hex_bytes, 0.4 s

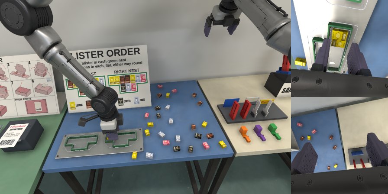R 301 252 743, -2 93 37, 100 0 6, 94. L -162 536 439, 0 100 0, -4 0 100, 35. Base. Camera 576, -4 63 78, 100 6 0

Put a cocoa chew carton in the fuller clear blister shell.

80080080080080080000049884B7917FE8038C0A1A800800800
